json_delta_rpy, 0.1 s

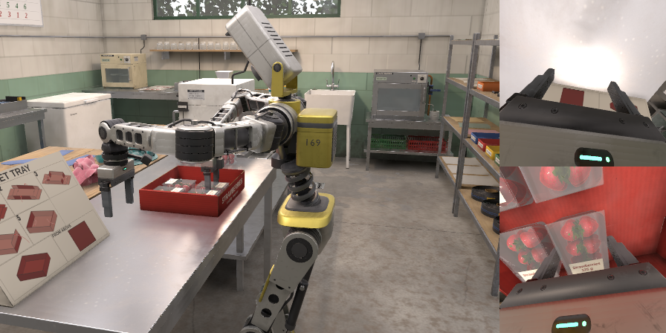R 339 -124 52, 0 0 -100, 2 -100 0, 86. L 420 399 152, 0 0 -100, 0 100 0, 101. Base. Camera -241 1460 586, 25 -93 -26, -96 -26 0

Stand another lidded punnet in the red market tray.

{"right": {"position": {"x": -0.2, "y": 0.0, "z": 16.1}}}
